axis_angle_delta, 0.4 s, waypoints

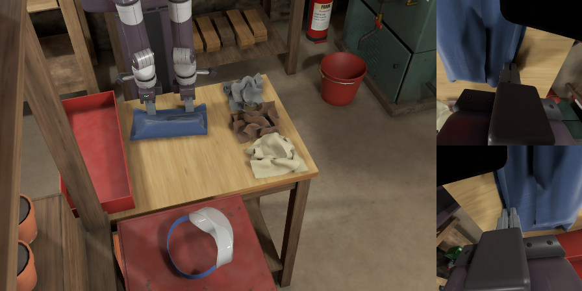R 393 -59 813, -1 0 -100, 98 -18 -1, 7. L 416 70 813, 1 0 -100, -99 16 -1, 3. Base. Camera 1568 -89 1874, -66 15 -74, 25 97 -3

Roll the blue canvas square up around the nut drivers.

right position: 0.4 -0.1 -0.2; rotation: 0.78 -0.38 -0.50 0.2; gripper: 0.4
left position: 0.4 -0.1 -0.2; rotation: 0.84 -0.12 0.53 0.3; gripper: 0.0
base: 0.0 0.0 0.0
